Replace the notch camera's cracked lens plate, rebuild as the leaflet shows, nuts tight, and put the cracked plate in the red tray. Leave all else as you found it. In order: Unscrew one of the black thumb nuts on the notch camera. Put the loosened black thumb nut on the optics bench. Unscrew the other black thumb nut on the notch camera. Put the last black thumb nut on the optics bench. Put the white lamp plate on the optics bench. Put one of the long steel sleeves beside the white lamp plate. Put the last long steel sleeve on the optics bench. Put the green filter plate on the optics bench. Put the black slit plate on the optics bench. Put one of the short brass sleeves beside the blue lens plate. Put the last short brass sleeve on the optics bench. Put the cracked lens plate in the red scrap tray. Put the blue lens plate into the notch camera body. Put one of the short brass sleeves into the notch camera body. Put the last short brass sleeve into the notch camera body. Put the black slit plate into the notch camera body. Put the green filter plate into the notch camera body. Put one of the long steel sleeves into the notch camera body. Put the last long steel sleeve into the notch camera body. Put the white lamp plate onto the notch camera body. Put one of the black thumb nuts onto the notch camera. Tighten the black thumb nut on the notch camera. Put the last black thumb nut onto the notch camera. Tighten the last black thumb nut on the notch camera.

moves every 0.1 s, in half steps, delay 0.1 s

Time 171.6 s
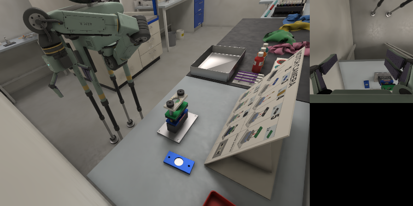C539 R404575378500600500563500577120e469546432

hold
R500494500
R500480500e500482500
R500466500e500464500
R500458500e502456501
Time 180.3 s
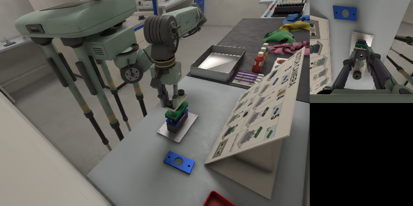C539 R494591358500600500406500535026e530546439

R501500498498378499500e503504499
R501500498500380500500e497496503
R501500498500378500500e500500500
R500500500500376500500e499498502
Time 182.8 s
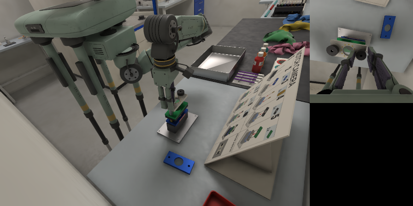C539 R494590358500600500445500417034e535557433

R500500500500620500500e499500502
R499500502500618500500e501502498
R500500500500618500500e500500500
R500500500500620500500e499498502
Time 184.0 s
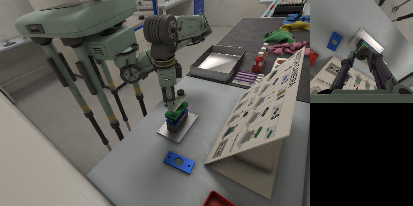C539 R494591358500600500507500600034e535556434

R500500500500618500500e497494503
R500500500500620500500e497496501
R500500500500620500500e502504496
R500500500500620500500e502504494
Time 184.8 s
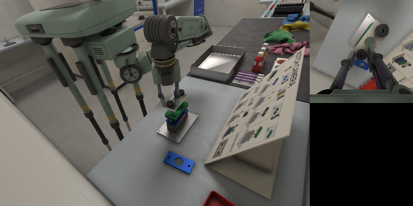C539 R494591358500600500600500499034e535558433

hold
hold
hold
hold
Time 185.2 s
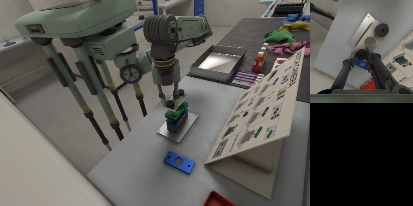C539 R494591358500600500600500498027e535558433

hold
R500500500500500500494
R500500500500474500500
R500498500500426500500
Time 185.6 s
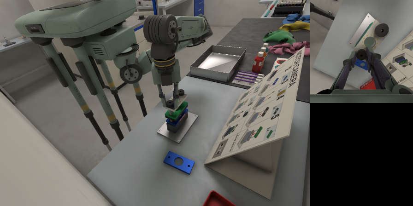C539 R494591358500600500600500498027e536558433

R500498500500392500500e466432536
R500498500500378500500e469442528
R500498500500378500500e484472513
R500498500500378500500e497494503
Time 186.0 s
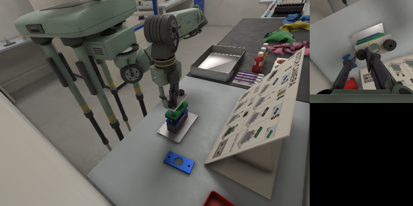C539 R494590358500600500578500562027e530547439

R500498500500380500500e498496499
R500498500500378500500e498496499
R500498500500380500500e498498499
R498498499500376500500e501500498
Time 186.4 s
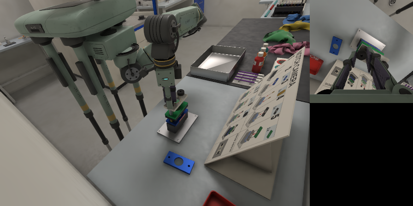C539 R494590358500600500501500600027e530546439

R498498499500378500500e501502498
R498498499500378500500e501502498
R498498499500380500500e502502501
R498498499500378500500e500498500
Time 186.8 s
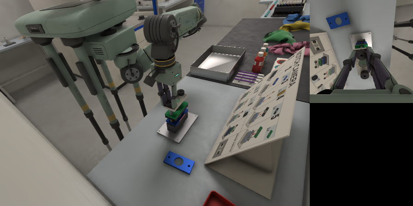C539 R494590358500600500422500563027e530546439

R498498499500378500500e499496502
R498498499498376499500e503506497
R499498497498378499500e505508498
R499498497500378500500e501502498
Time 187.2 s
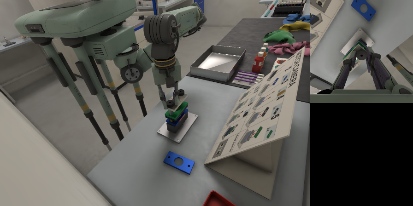C539 R494590358500600500405500467027e530547439

R499498497500380500500e500498500
R499498497498378499500e501500498
R499498497498376499500e503502499
R499498497498378499500e501502498
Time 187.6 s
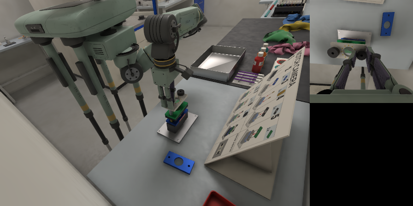C539 R494590358500600500455500411026e530547439

R499498497500378500500e494492504
R499498497500378500500e491484507
R501498498500404500500e487478510
R501498498500450500500
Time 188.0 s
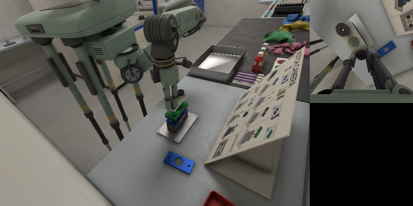C539 R494590358500600500541500409026e529546439

hold
hold
R501498498500500500510
R501498498500500500507
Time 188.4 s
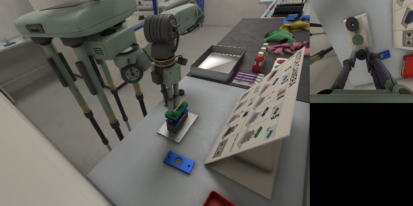C539 R494590358500600500560500420026e528543440

hold
hold
R500500500500510500500
R500500500500550500500
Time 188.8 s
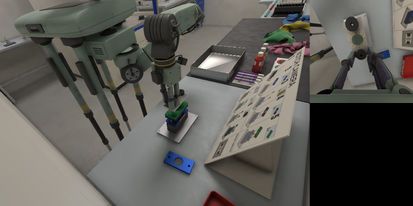C539 R494590358500600500561500420034e528543440

R500500500500594500500e536560471
R500502500500616500500
R500502500500622500500e527556470
R500500500500624500500e511524485
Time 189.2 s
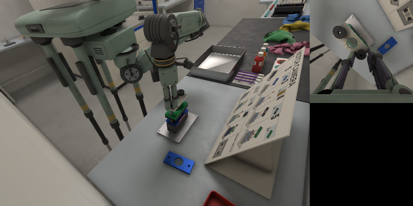C539 R494590358500600500508500400034e534553435

R500500500500624500500e502504496
R500500500500622500500e500500500
R500500500500620500500e500500500
R500500500500620500500e499498502
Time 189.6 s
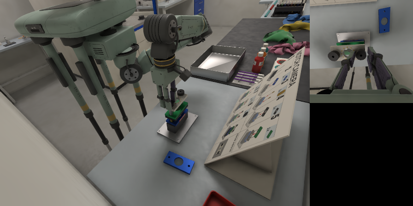C539 R494590358500600500426500432034e535557433

R500500500500622500500e498494504
R500500500500622500500e502502501
R500500500500622500500e503506499
R500500500500624500500e503506499
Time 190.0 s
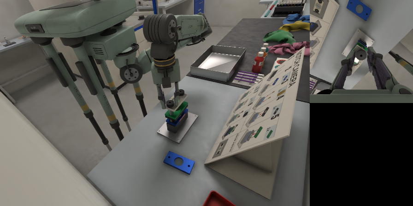C539 R494590358500600500401500514034e535556433

R500500500500622500500e500500500
R500500500500620500500e498496504
R500500500500622500500e498494506
R500500500500620500500e498496504
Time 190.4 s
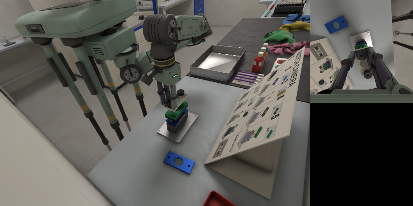C539 R494590358500600500450500587034e535557433

R500500500500620500500e503506497
R500500500500622500500e504510495
R500500500500622500500e501502498
R500500500500624500500e497496501
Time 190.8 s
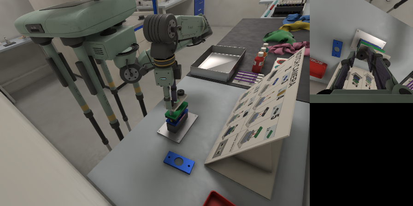C539 R494590358500600500535500594034e535557433

R500500500500622500500e497492503
R500500500500622500500e497494503
R500500500500616500488e503508493
R500500500500572500500
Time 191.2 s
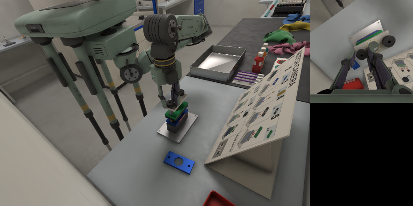C539 R494590358500600500595500530034e535556434

R500500500500526500500
R500500500
hold
hold
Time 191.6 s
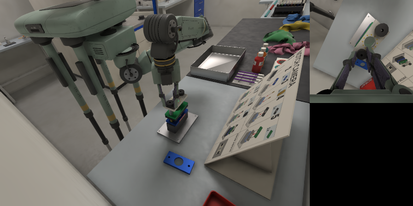C539 R494590358500600500600500498027e536559432

R500500500500492500500
R502500501500450500500
R502500501500404500500e471440534
R500500500501384498500
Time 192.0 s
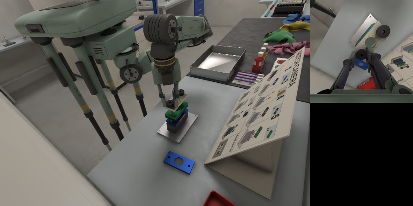C539 R494590358500600500599501513027e535557434

R500500500501380498500e473450524
R500500500500376500500e488480508
R500500500500376500500e497496501
R500500500500378500500e500498500
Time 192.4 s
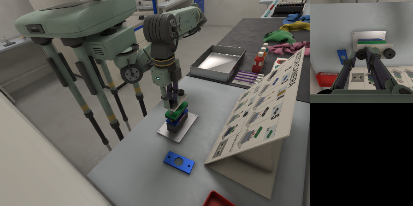C539 R494590358500600500553500585027e530547439

R500500500499376502500e499498502
R498500499499376502500e499498502
R498500499500380500500e497498501
R498500499500380500500e503506497
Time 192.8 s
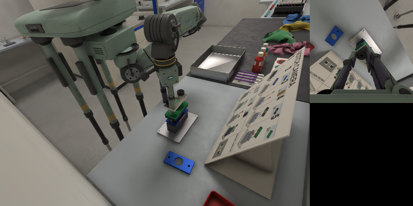C539 R494590358500600500467500594027e530546439

R498500499500378500500e506508496
R498500499499380502500e503506497
R498500499498378499500e503504499
R499500497498380499500e503504499
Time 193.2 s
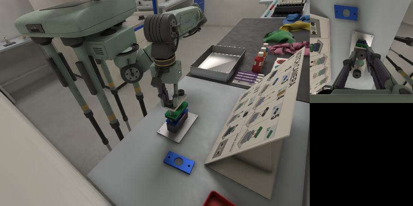C539 R494590358500600501406500533027e530547439

R499500497500378500500e501502498
R499498497500378500500e500500500
R499498497498376499500e500500500
R499498497498380499500e499498502
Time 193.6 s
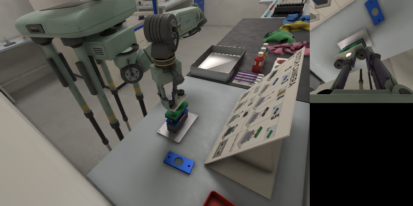C539 R494590358500600501415500447026e530547438

R499498497498378499500e497496501
R500498496498376499500e500498500
R502498496500378500500e501502498
R502498496500378500500e491484507
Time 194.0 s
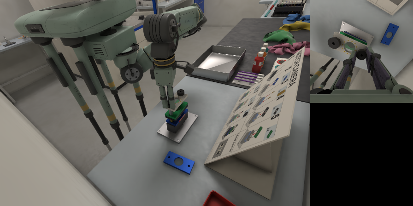C539 R494590358500600500488500401026e530546439

R501498498498386499500e488482508
R501498498499426497500e494490504
R501498498500474500500
R501498498500494500500
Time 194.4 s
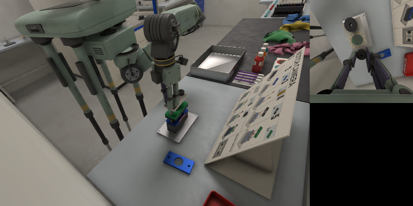C539 R494590358500600500559500419026e529544440

hold
hold
R501498498500502500510
R501498498500502500507
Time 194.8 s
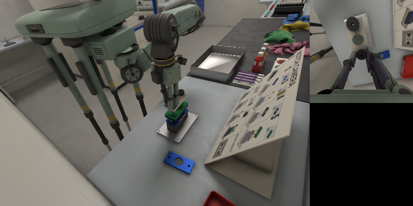C539 R494590358500600500561500421026e528544440

hold
hold
R502500501500508500500
R502502501500550500500
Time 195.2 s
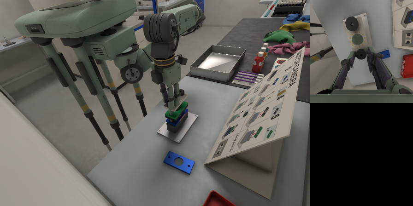C539 R494590358500600500560500420034e528544439

R500502500498594499500
R498502499500616500500e537570461
R500500500500620500500e523548470
R500500500500622500500e506516490
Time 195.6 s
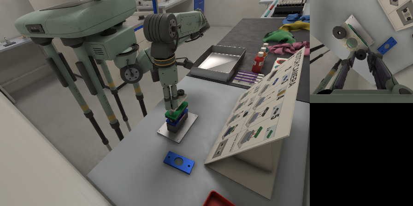C539 R494590358500600500507500400034e534554435

R500500500500620500500e500498500
R500500500500622500500e499496502
R500500500500620500500e502506494
R500500500500622500500e502508494
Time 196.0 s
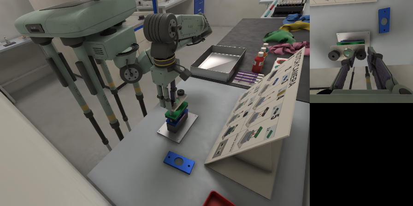C539 R494590358500600500427500432034e535556434

R500500500500622500500e500500500
R500500500500620500500e498494504
R500500500500622500500e498496504
R500500500500624500500e499498502
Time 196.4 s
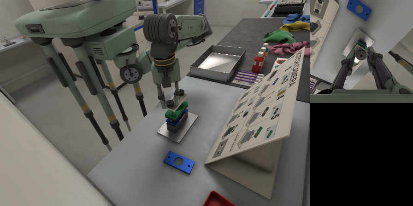C539 R494590358500600500401500514034e535557433

R500500500500624500500e500500500
R500500500500622500500e500500500
R500502500500622500500e502504501
R500500500500622500500e502504501
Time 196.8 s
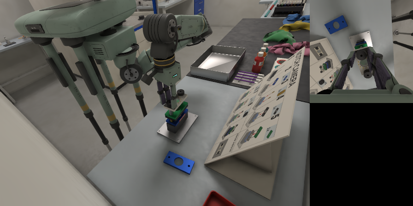C539 R494590358500600500450500587034e535557433

R500500500500624500500e500500500
R500500500500622500500e500500500
R500500500500620500500e500500500
R500500500500620500500e500500500
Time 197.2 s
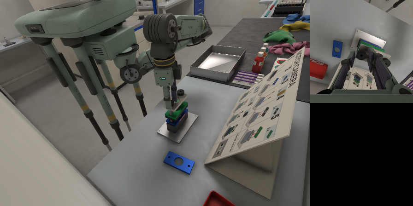C539 R494590358500600500546500589034e535557433

R500500500500624500500e499498502
R500500500500624500500e498496504
R500500500500614500488e506516490
R500500500500572500500
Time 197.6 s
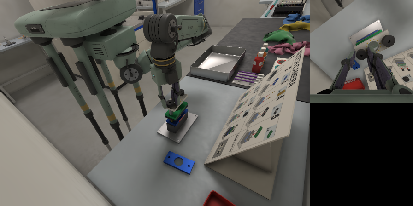C539 R494590358500600500596500529034e535557433

R500502500500526500500
hold
hold
hold
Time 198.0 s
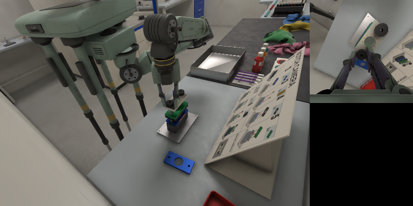C539 R494590358500600500600500497027e536560432

R500500500501492498500
R500500500500450500500
R500500500500404500500e476444533
R500500500500382500500
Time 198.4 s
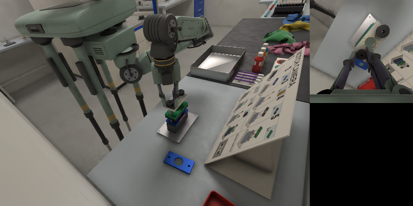C539 R494590358500600500599500512026e536558433

R500500500502378501500e470442531
R500500500502376501500e483468515
R500500500500378500500e493488506
R500500500500380500500e497496501
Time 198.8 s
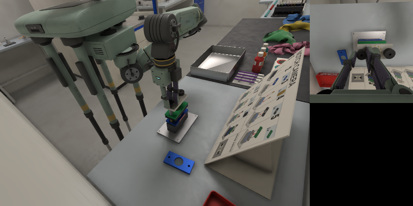C539 R494590358500600500553500585026e530547439

R498500499500376500500e497496501
R498500499500380500500e500500500
R498500499500380500500e501502498
R498500499500378500500e503504499
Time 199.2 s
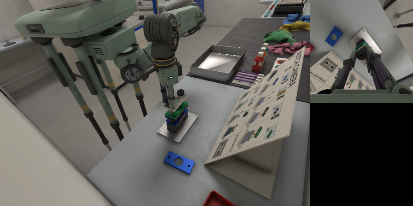C539 R494590358500600500469500595026e529546439

R498500499500376500500e503502499
R498500499499376502500e501500498
R498500499500376500500e499498502
R499500497500378500500e499498502
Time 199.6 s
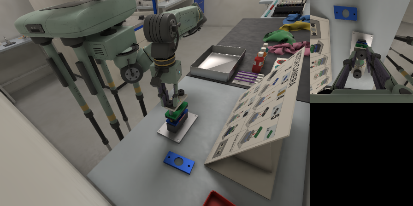C539 R494590358500600500406500535026e530546439

R499500497498380499500e503506497
R499500497498378499500e506508496
R499500497498378499500e503506497
R499500497500380500500e501502498
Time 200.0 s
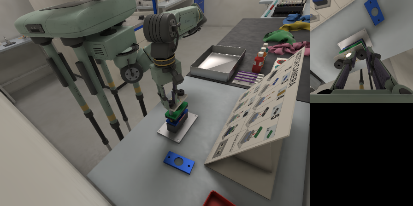C539 R494590358500600500415500448026e530547439

R500500496500378500500e501502498
R500500496498378499500e501502498
R502500496498378499500e503502499
R501500498500376500500e491484507
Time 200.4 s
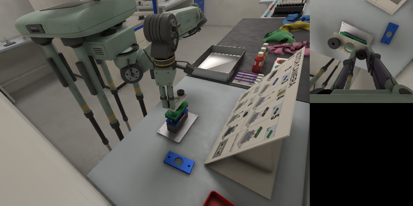C539 R494590358500600500486500401026e530547439

R501500498500384500500e482472512
R501500498498426499500e488482508
hold
R501500498500496500500
